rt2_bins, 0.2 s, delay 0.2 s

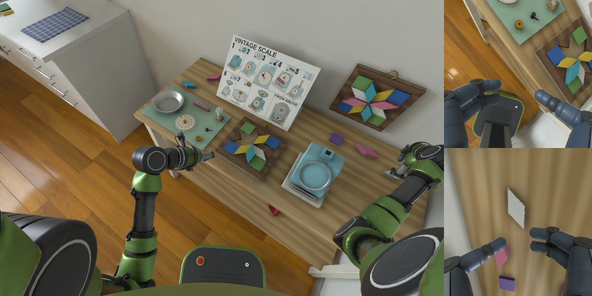R 513 -659 877, 13 -12 -98, -89 43 -17, 33, tips 0 -26 129, 12 25 131, -12 25 131. L 443 123 941, 37 -10 -92, 25 -95 20, 48, tips 0 33 130, 12 -32 131, -12 -32 131. Base. Camera 100 3 1621, 51 4 -86, 7 -100 0

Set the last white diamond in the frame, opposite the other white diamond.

0 127 126 123 130 131 127 187 128 128 128 128 128 128 128 128 128 128 128 128 128 128 128 157 128 128 128 128 128 128 128 128 128 128 128 128
